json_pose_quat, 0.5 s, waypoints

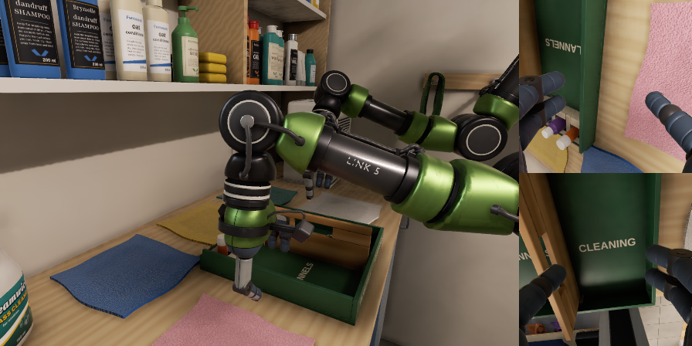R 563 -4 152, -3 -2 -100, -7 -100 2, 71, tips 0 -45 145, 12 44 147, -12 43 146. L 547 306 113, -1 -51 -86, 2 86 -51, 72, tips 0 45 145, 12 -44 147, -12 -44 146. Base. Camera 371 696 386, 43 -86 -27, -89 -45 2
{"right": {"position": [0.563, -0.004, 0.152], "rotation": [0.010, 0.999, -0.033, -0.012], "gripper": 0.071, "thumb": [0.000, -0.045, 0.145], "index": [0.012, 0.044, 0.147], "middle": [-0.012, 0.043, 0.146]}, "left": {"position": [0.547, 0.306, 0.113], "rotation": [0.003, -0.011, -0.965, 0.264], "gripper": 0.072, "thumb": [0.000, 0.045, 0.145], "index": [0.012, -0.044, 0.147], "middle": [-0.012, -0.044, 0.146]}, "base": [0.000, 0.000, 0.000]}

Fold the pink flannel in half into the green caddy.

{"right": {"position": [0.559, -0.107, 0.152], "rotation": [0.000, 0.999, -0.047, -0.002], "middle": [-0.012, 0.044, 0.147]}, "left": {"position": [0.556, 0.355, 0.093], "rotation": [0.000, -0.012, -0.988, 0.152], "gripper": 0.073}}
